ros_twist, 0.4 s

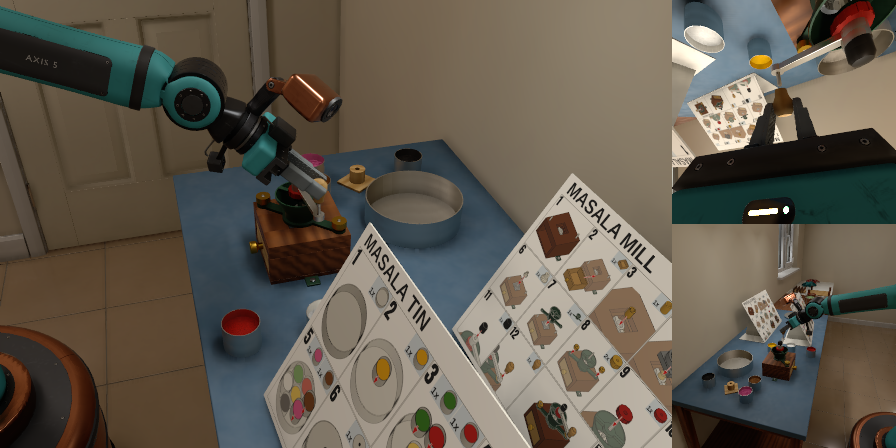R 696 -257 201, 68 -31 -66, 41 91 0, 25. Camera 364 -1056 747, 34 74 -58, 91 -41 1

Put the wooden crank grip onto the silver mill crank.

twist: {linear: {x: 0.001, y: 0.000, z: -0.001}, angular: {x: 0.00, y: 0.01, z: -0.02}}
gripper: {position: 0.000}
